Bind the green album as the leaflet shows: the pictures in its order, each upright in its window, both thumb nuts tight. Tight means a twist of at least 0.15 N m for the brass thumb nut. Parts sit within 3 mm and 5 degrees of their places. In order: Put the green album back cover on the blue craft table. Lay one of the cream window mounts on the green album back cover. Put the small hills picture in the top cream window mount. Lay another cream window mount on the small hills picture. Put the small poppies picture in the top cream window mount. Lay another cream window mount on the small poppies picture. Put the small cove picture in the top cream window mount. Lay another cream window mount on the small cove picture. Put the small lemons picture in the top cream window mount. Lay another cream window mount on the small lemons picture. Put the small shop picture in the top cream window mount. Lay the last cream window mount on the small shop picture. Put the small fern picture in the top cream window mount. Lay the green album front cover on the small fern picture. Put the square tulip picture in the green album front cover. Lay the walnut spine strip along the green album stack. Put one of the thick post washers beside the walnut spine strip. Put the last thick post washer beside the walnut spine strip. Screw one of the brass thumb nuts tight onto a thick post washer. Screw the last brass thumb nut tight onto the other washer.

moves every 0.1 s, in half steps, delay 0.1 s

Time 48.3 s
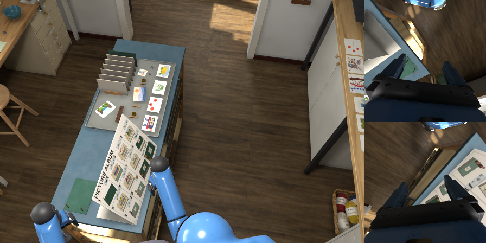C557 R484849388500600500419500442094e511802314 L389830335500600500419500442094e418797265

hold
L484506499500506500500
L458514501500518500500
L426524502500532500500
L400532502500546500500
L388536501500556500500
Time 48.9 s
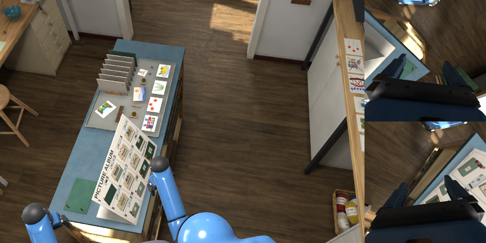C557 R484849388500600500419500442094e511802314 L374836335501600500407500462094e411795267

L384536504500564502500
L384536504500564502500
L386536503502558502500
L402530502502546502500
L426522500500532502500
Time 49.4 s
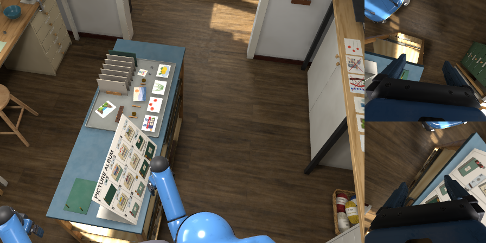C557 R484849388500600500419500442094e511802314 L346845336501600500401501512094e398787273

L456512502500518502500
L484504501
hold
L502498500
hold
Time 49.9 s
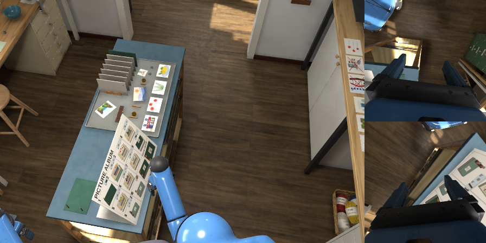C557 R484849388500600500419500442094e511802314 L338847336500600500403500523094e391781277

hold
hold
B501493501
B501482501
B502471502
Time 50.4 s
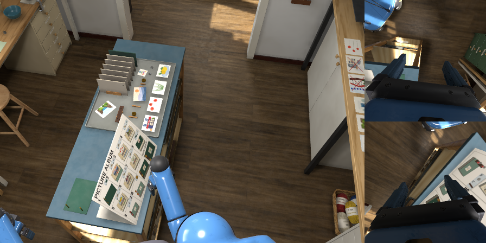C557 R485848390501600500419501441094e514802317 L339848337500600500403500523094e393781279

B503461503
B504453504
B504447504
B504444505
B505442505
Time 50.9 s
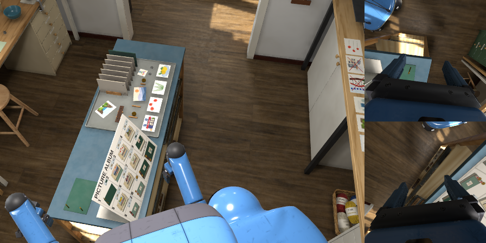C557 R502849406500600500420500440094e528802330 L357847352500600500402500521094e408781291

B505444505
B504448504
B503455504
B503463503
B502472502
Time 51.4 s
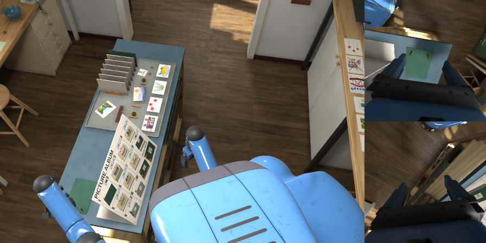C557 R523849426500600500421500439094e552802352 L379847369500600500402500520094e433781311

B501483501
hold
hold
hold
hold
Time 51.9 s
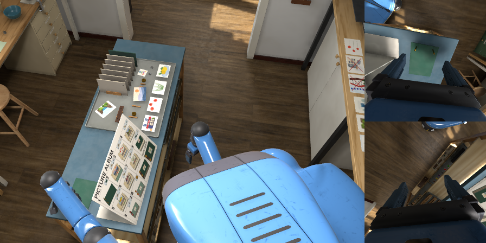C557 R525849428500600500421500439094e555802355 L381847371500600500402500519094e436781313

hold
hold
R502504502 L502500502
R500512500e500514500 L500512500e500514500
R498526498e500530500 L498530498e500532500
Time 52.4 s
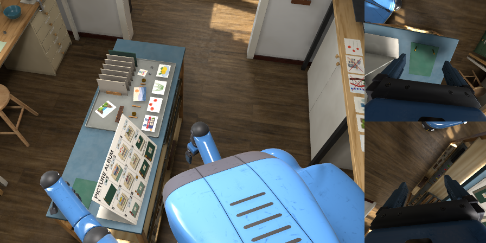C557 R525849428500600500421500439094e555802355 L381848371500600500402500519094e436781313

R498538498e500542500 L498542496e500542500
R498542500e500542500 L498542498e500542500
R500536500e500538500 L500534502e500538500
R502520500e500524500 L502518502e500524500
hold
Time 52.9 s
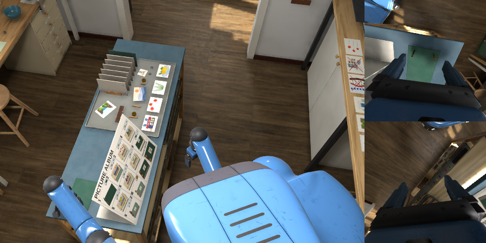C557 R525859428500600500421500439094e555812355 L381858371500600500402500519094e436791313

hold
hold
hold
L500504500
L504518500
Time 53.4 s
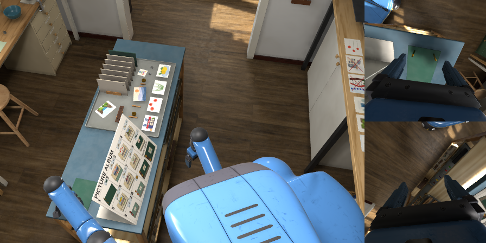C557 R525859428500600500421500439094e555813355 L381858371500600500402500519094e436792313

L506530502
L504538500
L502538500
L500536498
L500532500
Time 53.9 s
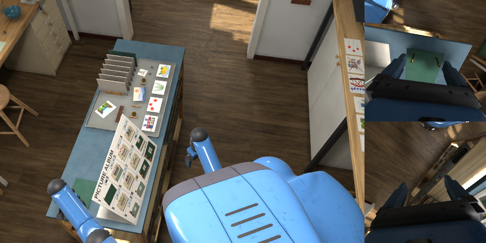C557 R525859428500600500421500439094e555813355 L382867371500600500402500519094e435791314

L500520500
hold
hold
L502498498500502500473
hold
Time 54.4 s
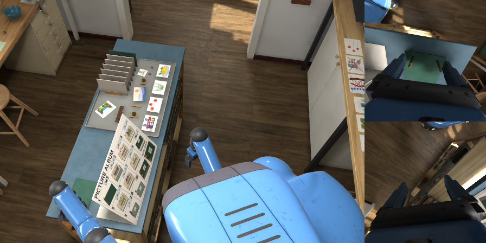C557 R525859428500600500421500439094e555813355 L382871371500600500402500520094e434789315

L500500500500500500500
hold
hold
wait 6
L498498498
hold
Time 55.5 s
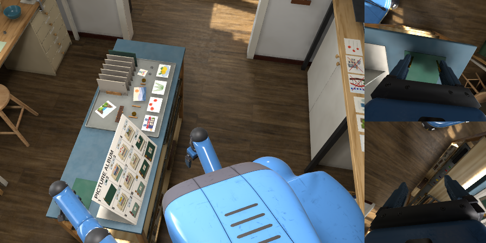C557 R525859428500600500421500439094e555813355 L382871371500600500402500520072e434789315

hold
hold
L502474500
L502444500
L500416500504500504500
L498396502508500505500
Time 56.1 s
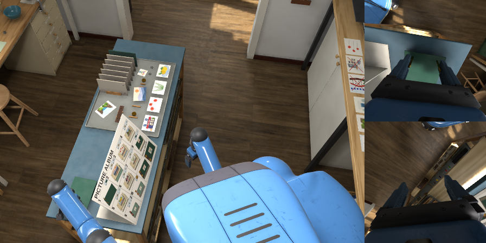C557 R525859428500600500421500439094e555813355 L382865371500600500402500520072e436791314

L498386502511500509500
L498382502513500511500
L498384502513500511500
L498392502511500511500
L498414502509500509500
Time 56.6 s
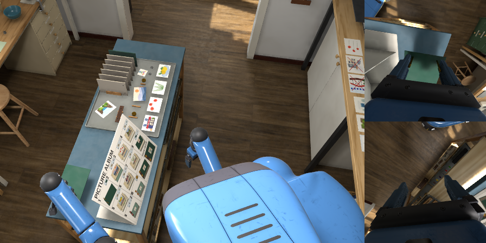C557 R525859428500600500421500439094e555813355 L381834371491599511403489519072e440796309

L498440502
L498470502502500502500
hold
hold
hold
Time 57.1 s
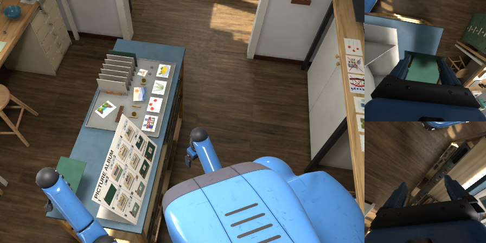C557 R525859428500600500421500439094e555813355 L381821372486598515403483519072e439795310

hold
B501499501
B503496501
L500498500 B505491502
B508487503
B510484504
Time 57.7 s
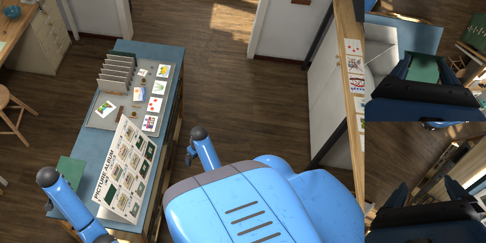C557 R525859431500600500421500438094e556813359 L381820374486598515403483518072e440795313

B512481504
B514478505
B516475505
B518471506
B520468507
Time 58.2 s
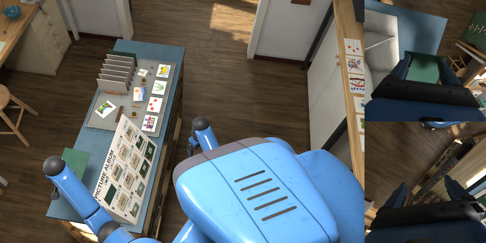C557 R528859446500600500422500437094e560813374 L385820386486598515403483516072e445795326

B522465508
B524463508
B526460509
B527457510
B528455510
